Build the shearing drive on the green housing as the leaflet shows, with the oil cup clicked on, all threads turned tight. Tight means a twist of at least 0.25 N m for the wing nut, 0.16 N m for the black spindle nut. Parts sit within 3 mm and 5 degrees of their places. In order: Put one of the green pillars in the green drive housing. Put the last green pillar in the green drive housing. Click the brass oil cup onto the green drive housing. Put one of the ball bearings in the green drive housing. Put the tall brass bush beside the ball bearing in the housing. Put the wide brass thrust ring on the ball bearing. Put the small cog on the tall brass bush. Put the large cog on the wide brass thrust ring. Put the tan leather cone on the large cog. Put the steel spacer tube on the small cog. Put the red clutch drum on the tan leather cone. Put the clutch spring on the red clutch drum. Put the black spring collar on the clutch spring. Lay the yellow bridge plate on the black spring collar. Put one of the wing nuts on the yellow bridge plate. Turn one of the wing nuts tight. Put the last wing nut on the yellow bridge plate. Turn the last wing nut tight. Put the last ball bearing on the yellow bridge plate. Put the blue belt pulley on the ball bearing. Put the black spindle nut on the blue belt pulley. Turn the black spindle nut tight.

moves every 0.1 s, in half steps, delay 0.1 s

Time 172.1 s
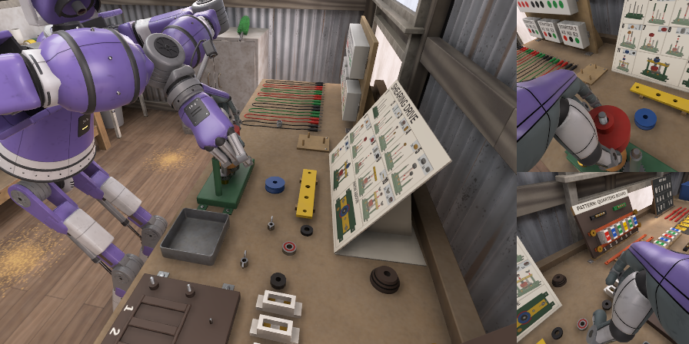C535 R496571366555582515527500404025t516519606i516574608m506544574r490540566e406529333 L480591429527591468424500435041t515490625i515414625m506455563r490457556e467532496

L500572500e506540486
L500554500
L499532501
L500514500
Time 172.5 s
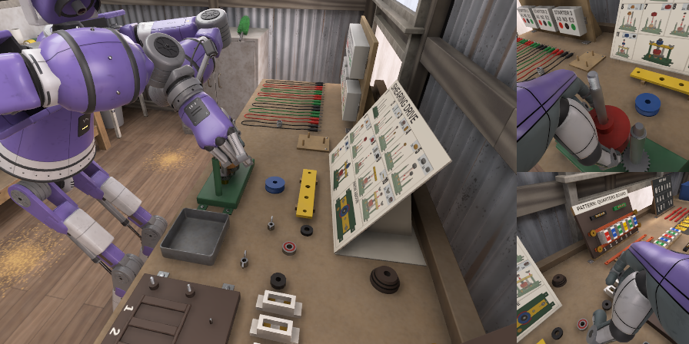C535 R496571366555582515527500404025t516519606i516574608m506544574r490540566e406529333 L480606429527591468424500435041t514490625i515414625m506455563r490457556e469540494

hold
hold
hold
R508512500499496501500 L500498500t502488499i501512500
R517528501498492504500 Lt500499500i500500501
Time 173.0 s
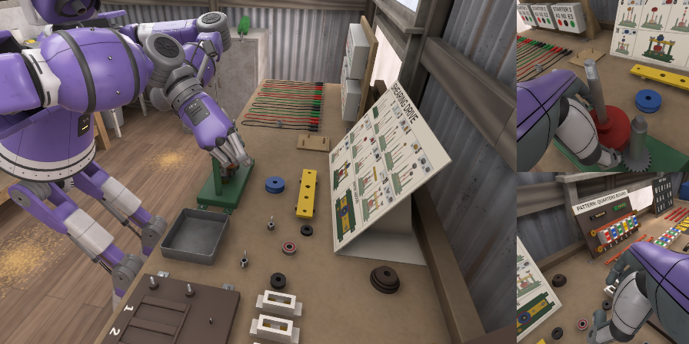C535 R496571366555582515527500404025t516519606i516574608m506544574r490540566e406529333 L480608429527591468424500435041t515490625i515414625m506455563r490457556e469541494

R531552504497484506500 Lt500501500i500499500
R542570504494476508500 Lt500502500i500499500
R551582505493472510500 Lt500502500i500499500
R554586505494472511500 L499498501t500502500i500498500
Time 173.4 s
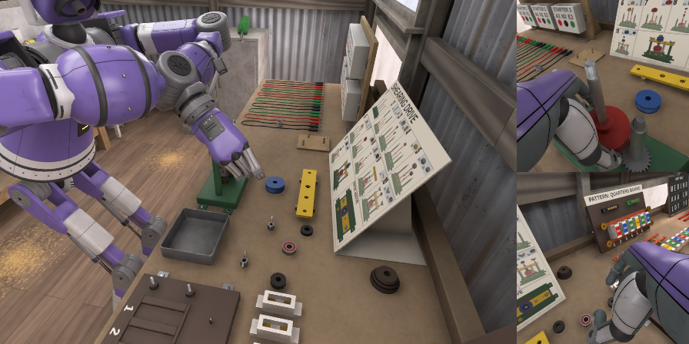C535 R502580366550585519537498407025t516519606i516574608m506544574r490540566e410533334 L480608429527591468424500435044t514492624i515412626m506455563r490457556e469541494

R555588506494470511500 L499484501t500505500i500496500m500501504r500502504
R554586507493470510500e542528524 L500466500t501505500i501497500m500501506r500503506
R554588505493470510500e542528527 L500448500m500500506r500502507
R554586505494472508500e541530530 L500438500m500500506r500501506
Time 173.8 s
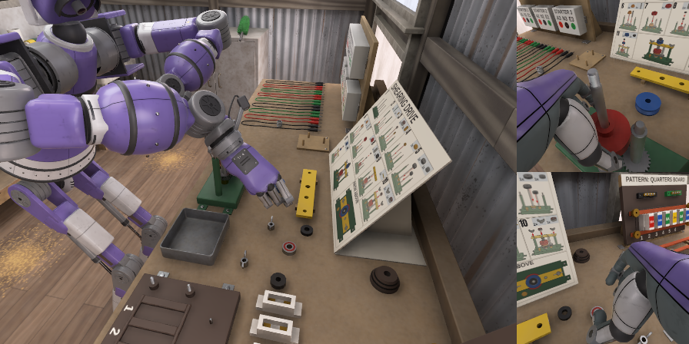C535 R512599368538590524556498417025t516519606i516574608m506544574r490540566e418539338 L480605429527591468424500435050t514497625i515408626m506456566r490459559e469539494

R552586506495472510500 L500432500m500500505r500500504
R549578506494474508500 L497436503m500501504r500500503
R539560504496480507500 L488444514m500500503e491464517
R525540504496486504500 L478458526e491466525
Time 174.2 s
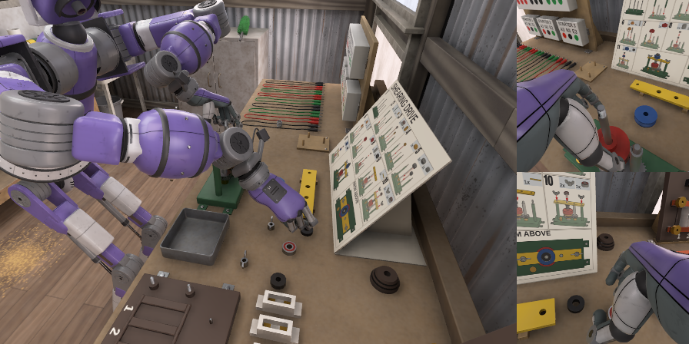C535 R523616369526593526572500430025t516519606i516574608m506544574r490540566e427546345 L480591429527591468424500435051t515498625i515408626m506456573r490459565e467532497

R513518502 L472456537m500500501
L479450547500504500500t500498500i500501500
L505452564497512500500t500492500i500507500
R500500500 L534462583497520500500t500489500i500510500
